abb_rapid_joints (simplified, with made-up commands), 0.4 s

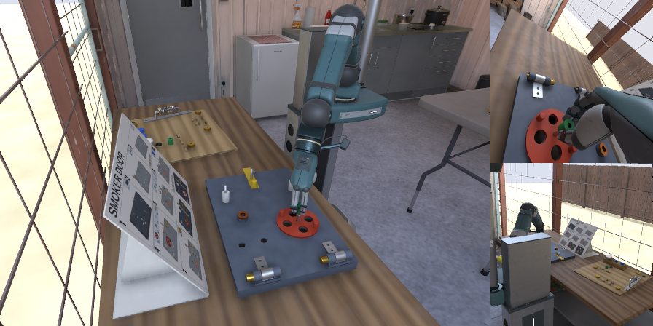R joints 43 45 81 17 0, 574 -460 84, 0 0 -100, 73 -68 0, 15, tips 17 32 125, 24 61 126, 6 62 125. Torso joints 630. Base. Camera 1078 -796 581, -80 29 -53, 33 94 1
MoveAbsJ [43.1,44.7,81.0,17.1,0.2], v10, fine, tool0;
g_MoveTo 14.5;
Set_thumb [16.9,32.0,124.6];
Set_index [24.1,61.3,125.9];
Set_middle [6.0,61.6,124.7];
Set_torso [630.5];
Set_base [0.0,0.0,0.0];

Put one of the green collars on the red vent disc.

MoveAbsJ [43.2,46.6,81.6,14.7,0.1], v60, fine, tool0;
g_MoveTo 0.4;
Set_thumb [17.1,43.9,121.6];
Set_index [22.9,55.2,123.7];
Set_middle [5.8,56.3,122.4];
